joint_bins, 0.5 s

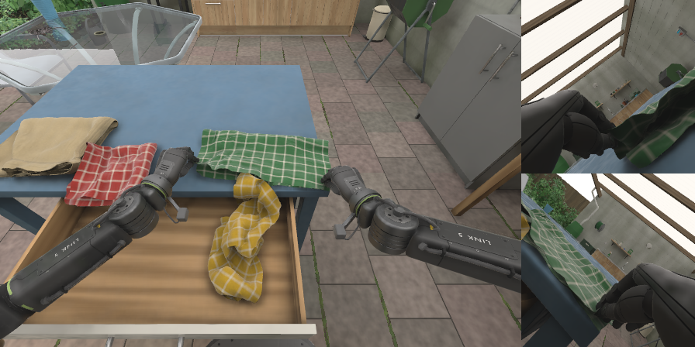R joints 38 67 -71 132 -19 -46 86, 486 -168 803, 56 18 -81, 77 24 59, 0, tips 12 40 104, 18 44 106, 4 39 105, -10 39 103, -23 40 92. L joints 11 51 -34 123 -25 -29 73, 535 172 832, 73 -24 -64, -61 20 -77, 0, tips 10 -37 105, 19 -41 105, 3 -43 107, -10 -38 102, -23 -40 92. Torso joints 597. Base. Head 0 50. Camera 129 0 1263, 64 0 -77, 0 -100 0

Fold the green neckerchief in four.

122 136 129 136 121 131 132 0 128 128 128 128 128 128 128 128 128 128 128 128 128 128 128 127 127 128 128 127 128 128 0 128 128 128 128 128 128 128 128 128 128 128 128 128 128 128 128 128 128 128 128 128
